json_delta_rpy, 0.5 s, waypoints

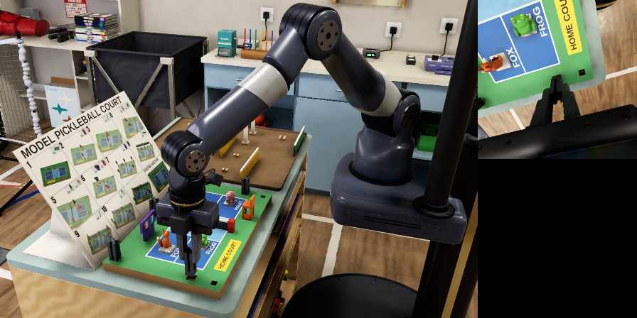R 416 453 84, 0 0 -100, -100 4 0, 17. Base. Camera 120 1118 656, 25 -86 -44, -96 -29 1

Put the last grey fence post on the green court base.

{"arm": {"position": {"x": -1.1, "y": -1.0, "z": -13.6}, "grip": 0.00}, "base": {"forward": 0.2, "left": -0.3, "turn_left": 0.0}}
